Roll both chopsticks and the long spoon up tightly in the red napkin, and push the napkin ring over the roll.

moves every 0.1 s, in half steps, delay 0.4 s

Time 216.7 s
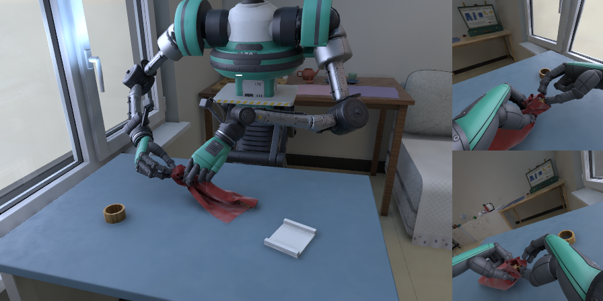C523 R457600455581547465460500408013t515534624i524563625m506562625r490541560l479540554e412560575 L470604452456587523546500589001t515463626i524445627m507448626r490457556l478458551e585576487

hold
hold
hold
hold
hold
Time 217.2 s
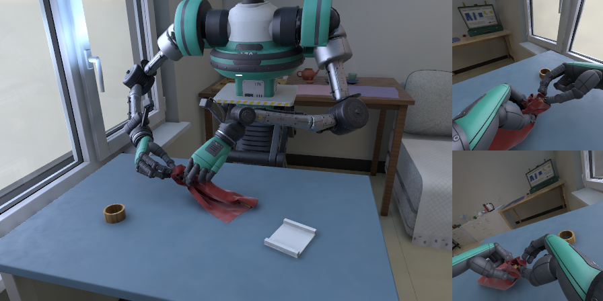C523 R457600455581547465460500408011t515535624i524562625m506561625r490541560l479541554e412560575 L470604452456587523546500589001t515463626i524445627m507448626r490457556l478458551e585576487

hold
hold
hold
hold
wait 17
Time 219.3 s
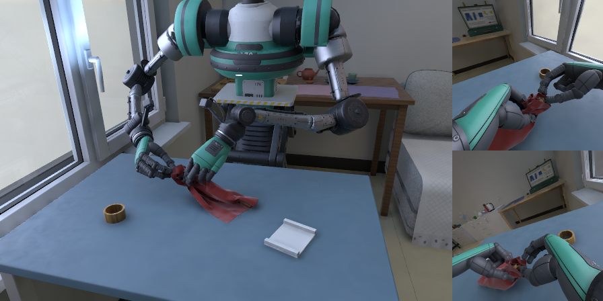C523 R457600455581547465460500408011t516535624i524562625m506560624r490541560l479541554e412560575 L470604452456587523546500589001t516463626i524445627m507448626r490457556l478458551e585576487

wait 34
R498498501
R497498503
R495500504
hold
Lt500485495i499508497m499506497
Lt500487496i499507497m499506497r500500501
Rt500498501i500499500m500499501r500499506l500498505 Ll500500501
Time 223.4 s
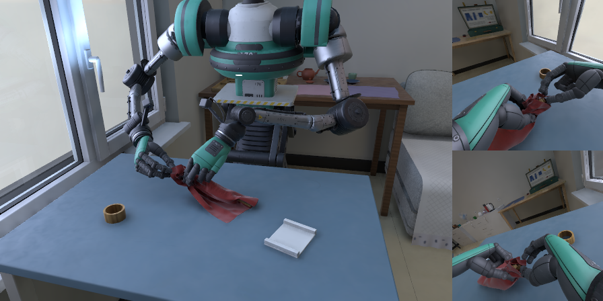C523 R456600455581547465460500408011t516535624i524562625m506560624r490541560l479541554e412560576 L470604452456587523546500589001t516463626i524445627m507448626r490457556l478458551e585576487

Rt500501501i500496500m500497501
Rm500496500l500499504 Lr500500501
Rt500503500i500496500m500495500 Ll501501501
Rt500504500i500496500m500495500
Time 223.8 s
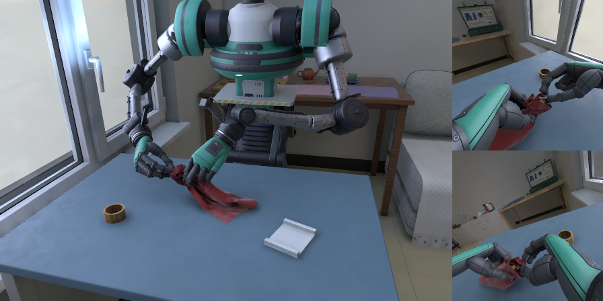C523 R456600455581547465460500408009t515537623i524562625m506560625r490541561l479540555e412560576 L470604452456587523546500589001t516463626i525445626m507448626r490457557l478458551e585576487

Ri500496500m500495500
Rt500503500i500496500m500495500
Rt499504500i500496500m500495500
Ri500496500m500495500
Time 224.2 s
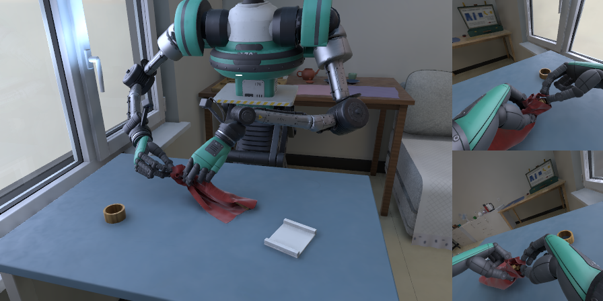C523 R456600455581547465460500408003t515539624i524557625m506555625r490540566l479539559e412560576 L470604452456587523546500589001t516463626i525445626m507448626r490457558l479459552e585576487

Rt500505500i500495500m500495500
Ri500495499
Rt500506500i500494499
Rt500506498i499497499m499495498r500500499
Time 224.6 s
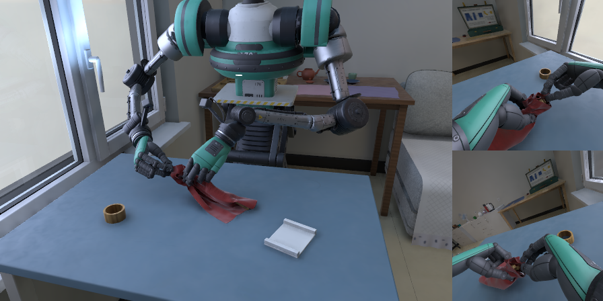C523 R456600455581547465460500408000t515541625i524553626m506550626r490540566l479539559e412560576 L470604452456587523546500589001t516463626i525445626m507448626r490457558l479459553e585576487

Rt500510496i498496498m499494496r500500497l500501498
Rt500512496i497494498l501500497
Rr500500497l501501497
Rr500500497l501501498
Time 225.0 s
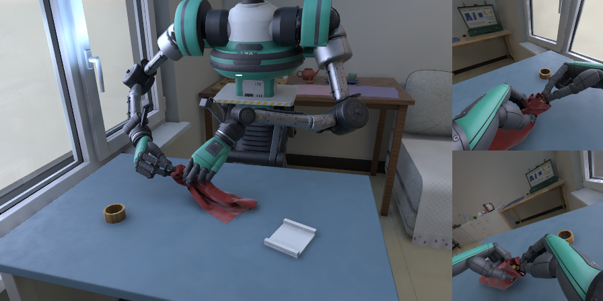C523 R456600455581547465460500408000t515541626i525550626m507549627r490540566l479539559e412560576 L470604452456587523546500589001t516463626i525445626m507448626r490457558l479459553e585576487

Rr500500497l500500498
Rr500500497l500500498
Rt501515495i498493497m499493496r500500497l500500498
Rt501516495l500501498
